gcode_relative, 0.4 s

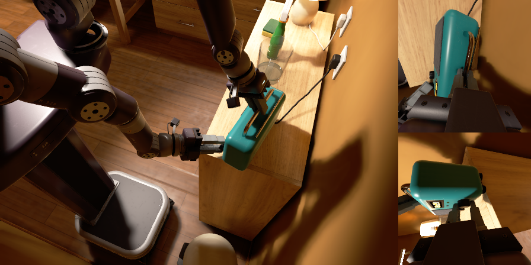R 459 176 56, 82 50 -27, -8 -37 -92, 27. L 543 257 182, 50 7 -87, 86 -18 48, 12. Camera 548 -228 771, -20 50 -85, 93 37 0

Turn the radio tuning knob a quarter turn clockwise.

T1 G91 G1 X0.1 Y0.3 Z0.4 A5.3 B-1.0 C-0.1 S0.0
T2 G91 G1 X0.0 Y0.0 Z0.0 A0.0 B0.0 C0.0 S0.0
